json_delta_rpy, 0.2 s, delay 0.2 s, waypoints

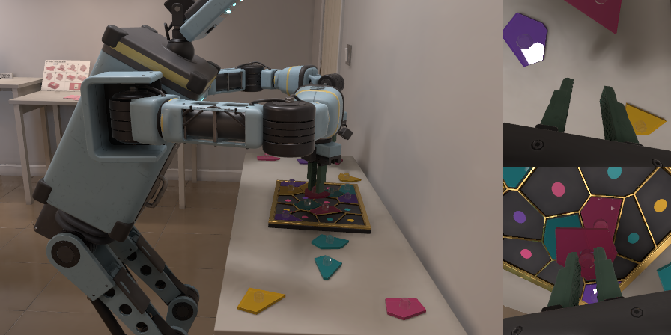R 471 -73 78, 0 0 -100, 67 -74 0, 16. L 551 359 79, -1 0 -100, 84 -54 -1, 31. Base. Camera 334 -1221 472, -2 96 -29, 100 3 2

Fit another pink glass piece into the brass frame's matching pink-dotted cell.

{"right": {"position": {"x": 33.5, "y": 51.0, "z": -10.0}, "rotation": {"roll": 0.2, "pitch": -0.3, "yaw": 29.3}, "grip": 0.00}, "left": {"position": {"x": 37.9, "y": 71.2, "z": -10.0}, "rotation": {"roll": 0.3, "pitch": -0.2, "yaw": -1.6}}, "base": {"forward": 0.1, "left": 0.0, "turn_left": 0.0}}
